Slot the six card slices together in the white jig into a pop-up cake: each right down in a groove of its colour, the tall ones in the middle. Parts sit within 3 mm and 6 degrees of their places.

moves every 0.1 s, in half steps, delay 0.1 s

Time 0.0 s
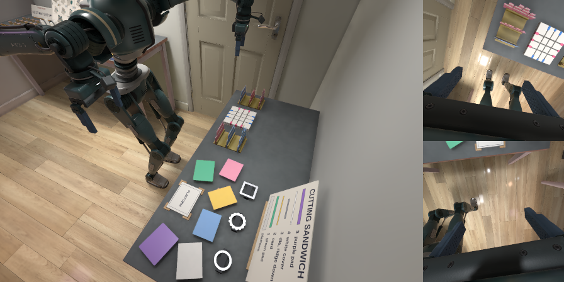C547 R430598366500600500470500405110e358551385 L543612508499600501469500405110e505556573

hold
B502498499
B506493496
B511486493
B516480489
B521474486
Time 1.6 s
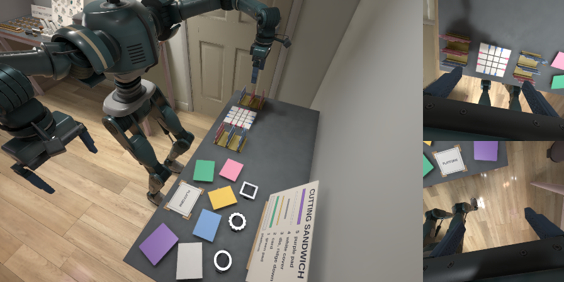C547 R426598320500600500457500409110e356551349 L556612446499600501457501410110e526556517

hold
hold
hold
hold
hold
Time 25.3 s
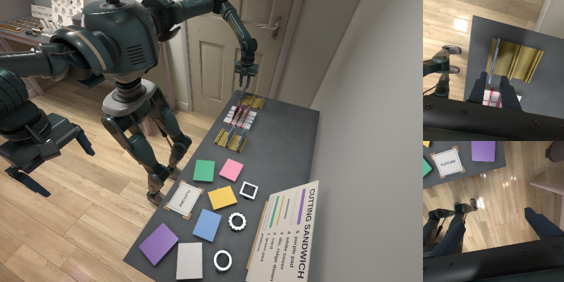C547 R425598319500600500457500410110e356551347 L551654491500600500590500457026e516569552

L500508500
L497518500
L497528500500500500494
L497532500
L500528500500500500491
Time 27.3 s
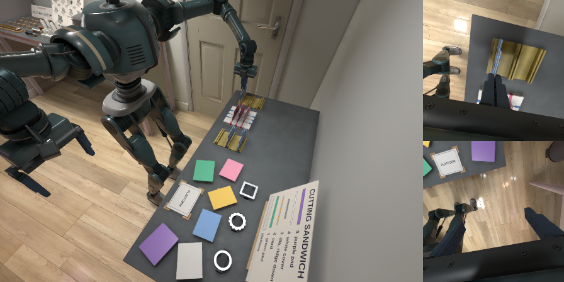C547 R425598319500600500457500410110e356551347 L550655490500600500588500453001e517570551

L495474473501538501500
L495478471501540501500
L495480473500540500500
L495482473500540500500
L495484473500538500500
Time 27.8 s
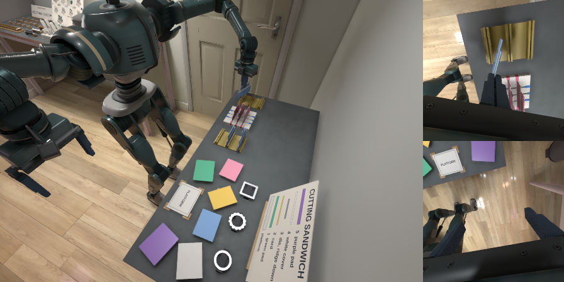C547 R425598319500600500457500410110e356551347 L549648483500600500566500425001e519567548

L493484472500538500500
L493484472500538500500
L496486472500538500500
L496488472500540500500
L495490473500540500500
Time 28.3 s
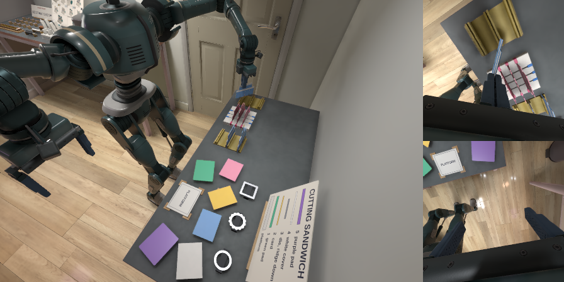C547 R425598319500600500457500410110e356551347 L548644476500600500536500407001e521565543

L493490472500538500500
L493492472500538500500e510492474
L495492473501540501500e509488476
L495492473500540500500
L495494473500538500500
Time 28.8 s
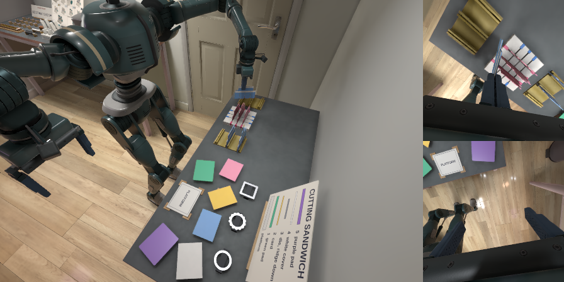C547 R425598319500600500457500410110e356551347 L546642469499600501500501400001e523564537

L495494473500538500500
L496496472500538500500
L495498473500538500500
L495500473500538500500
L496500480500528500500
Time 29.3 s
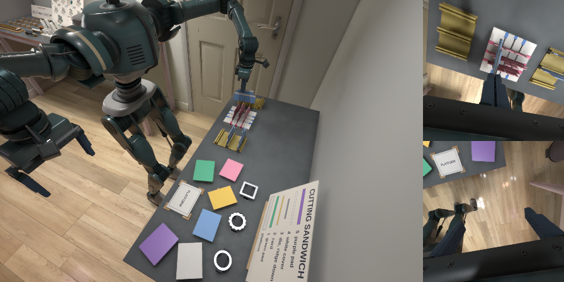C547 R425598319500600500457500410110e356551347 L544641461499600501465500406001e525564531

L498500490
hold
L500500500500500500500
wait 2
L500506500
L501512499
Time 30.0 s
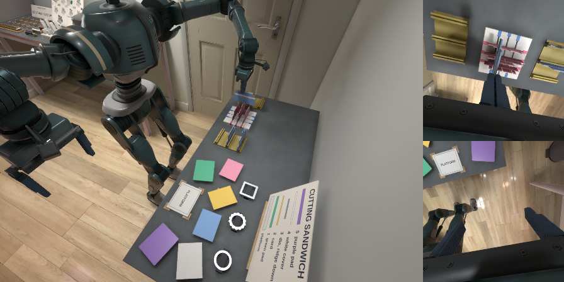C547 R425598319500600500457500410110e356551347 L544641459499600501456500410001e526564529

L501516499
L500518500
L500524500
L501530501
L500534500
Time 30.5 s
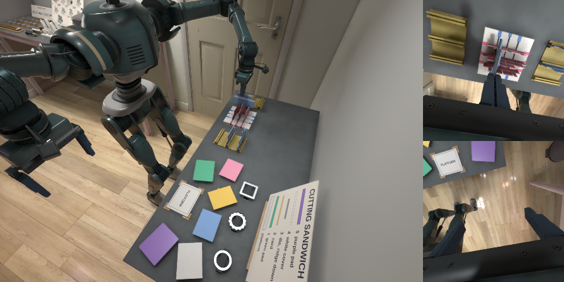C547 R425598319500600500457500410110e356551347 L544646459499600501457500410001e526566528

L500534500
L500530500e502506491
L500528500
L500528500
L499532501
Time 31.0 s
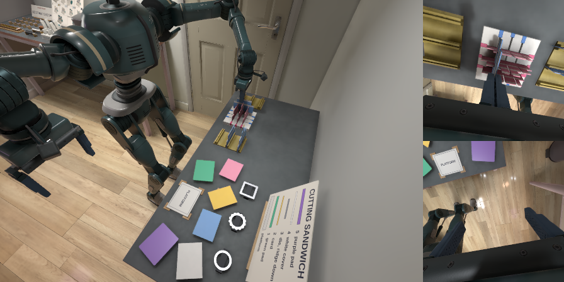C547 R425598319500600500457500410110e356551347 L544654459499600501456500410001e527569526

L499528501
L500522500
L501518499
L500516500
hold
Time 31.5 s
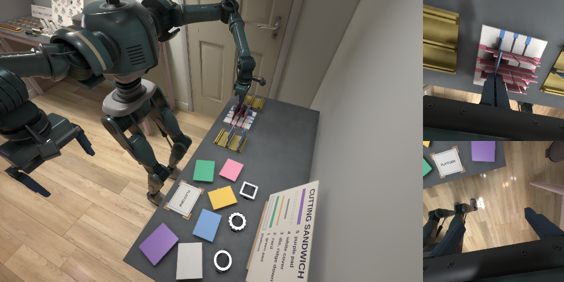C547 R425598319500600500457500410110e356551347 L544661459499600501457500410001e528572525

hold
hold
L500504500500500500511
hold
hold
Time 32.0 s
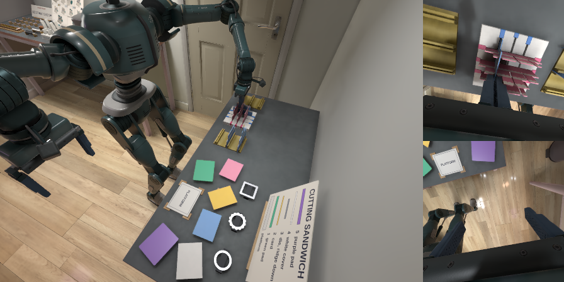C547 R425598319500600500457500410110e356551347 L544662459499600501456500410008e528573525

hold
L500496500
L500492500
L500484500500500500504
L500472500
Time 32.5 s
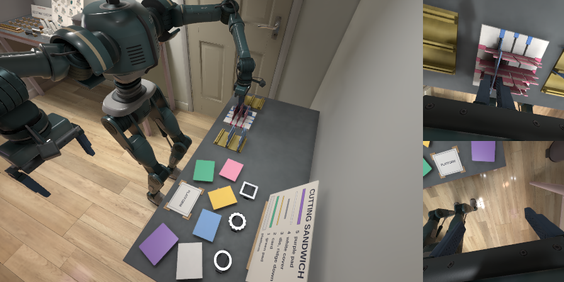C547 R425598319500600500457500410110e356551347 L544661459499600501456500410012e528573525

L500462500500500500514
L500456500
L499456499500498500500
L492464485500486500500
L489474468500472500500
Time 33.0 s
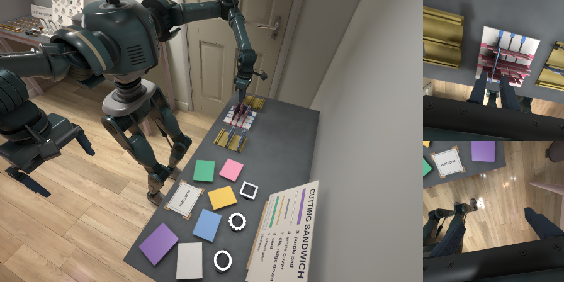C547 R425598319500600500457500410110e356551347 L544651459500600500457500410026e527568527

L487482458500464500500
L485488457499462501500e506488464
L485492457499460501500
L485498457500460500500
L485502457500460500500
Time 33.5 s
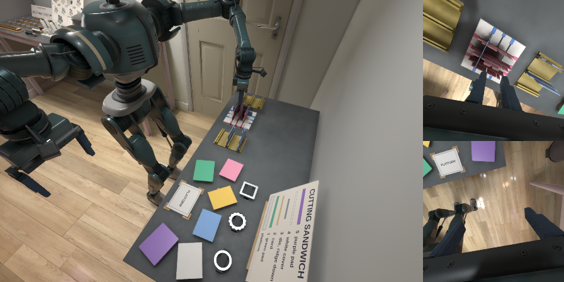C547 R425598319500600500457500410110e356551347 L541647449499600500487500401026e528565519

L485504457500460500500
L485506457500462500500
L484508455500462500500
L484510455500462500500
L485510457499460499500
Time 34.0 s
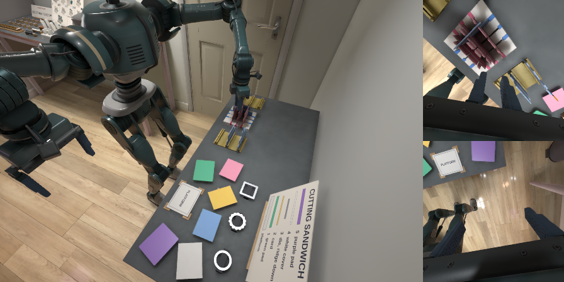C547 R425598319500600500457500410110e356551347 L537648438499600501523501403026e529566508

L485512457497460500500
L485512457499462501500
L485512457500462500500
L485510457500460500500
L485510457500460500500e491502456
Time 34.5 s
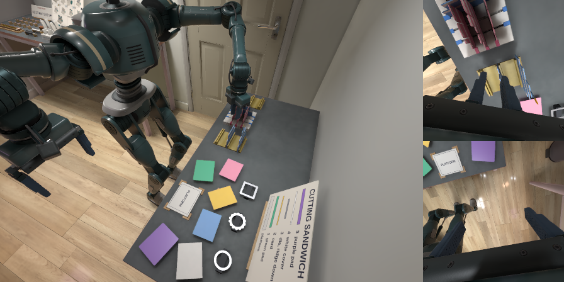C547 R425598319500600500457500410110e356551347 L533651426499600500556500417026e528569497

L484510458500462500500
L485508457499462499500
L487506458499460499500
L486504460500462500500
L487504464500466500500
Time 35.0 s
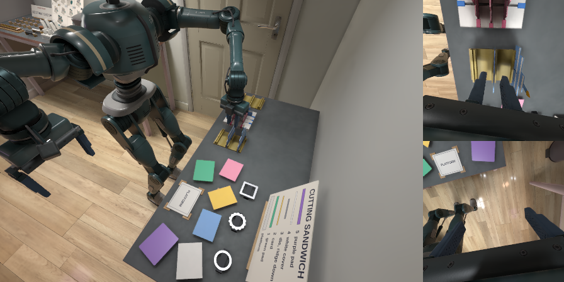C547 R425598319500600500457500410110e356551347 L529653415500600500582500443026e526570485

L492502476500480500500
hold
hold
hold
L501514501
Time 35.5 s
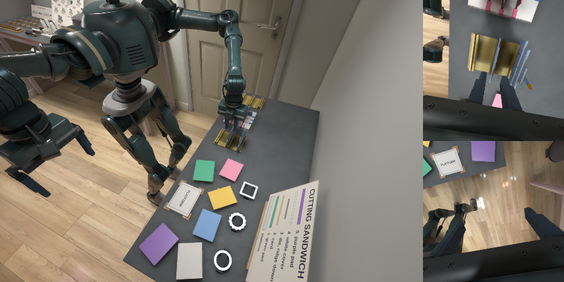C547 R425598319500600500457500410110e356551347 L527654409500600500590500456026e524571480

L500526503500500500494
L499534501
L500532500500500500487
L500524500
L500514500
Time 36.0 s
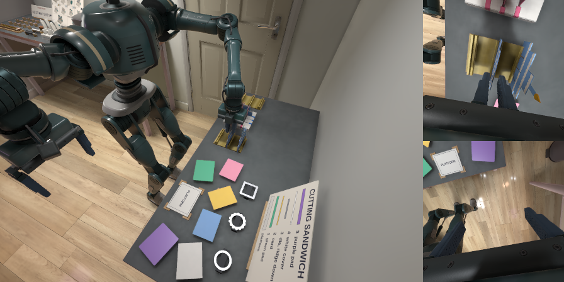C547 R425598319500600500457500410110e356551347 L527660410500600500590500456013e524575479

L500508500
hold
hold
L500498500500500500487
hold
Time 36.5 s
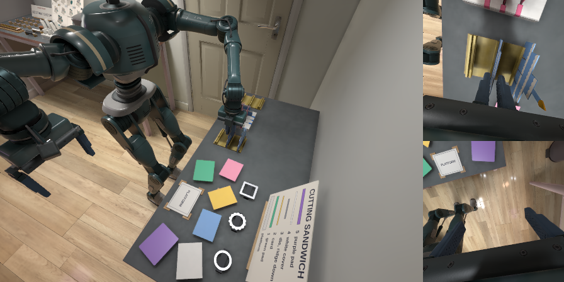C547 R425598319500600500457500410110e356551347 L527662410500600500590500456013e523576479

hold
hold
hold
L500494500
L500484500
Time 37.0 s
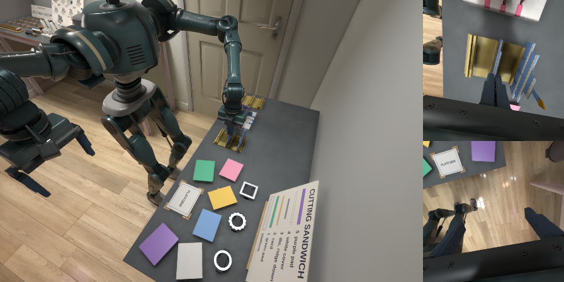C547 R425598319500600500457500410110e356551347 L527662410500600500590500456001e524576479

L500472500
L500466503500502500500
L503466511500514500500
L507470522500528500500
L510474531500536500500
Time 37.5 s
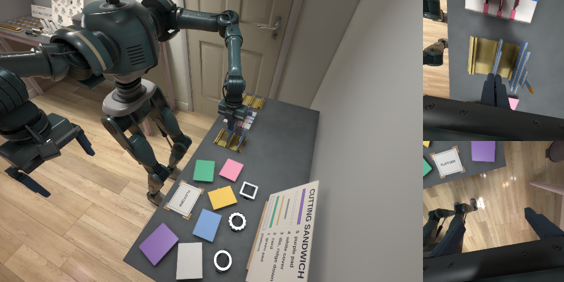C547 R425598319500600500457500410110e356551347 L527654411500600500587500450001e524572481

L510476531500538500500
L508478532500540500500
L508480532500540500500
L510482534500538500500e507484534
L510484534500538500500e505484529
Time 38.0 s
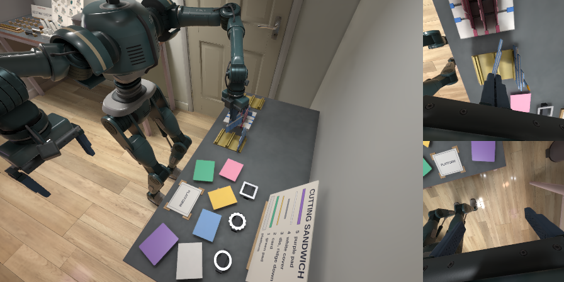C547 R425598319500600500457500410110e356551347 L530648420500600500564500423001e527568491

L508486532500540500500
L510488531500540500500
L511488532501540499500
L510488534503538500500
L508488532501538501500
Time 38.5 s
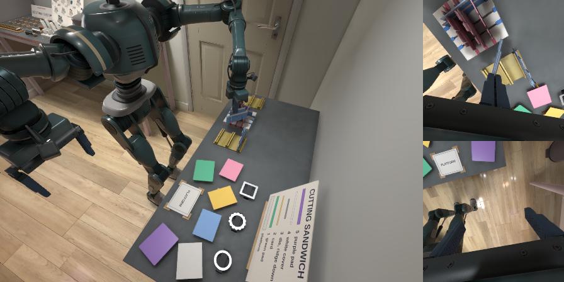C547 R425598319500600500457500410110e356551347 L532645428500600500535500406001e528565499

L508490532500538500500
L511492532500540500500
L508494532500540500500
L508494532500538500500
L508494532501538499500
